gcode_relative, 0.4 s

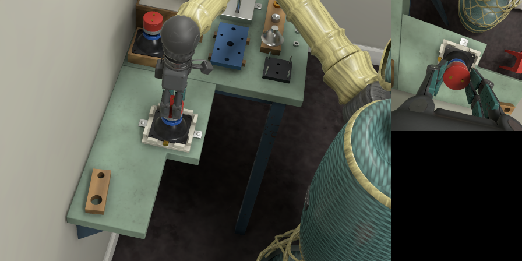R 574 -133 109, 1 0 -100, -3 100 0, 51. Camera 440 853 1273, 4 -62 -79, -98 -18 9

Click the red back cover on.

G91 G1 X-0.6 Y-0.2 Z-11.7 A0.0 B0.0 C0.0 S42.0
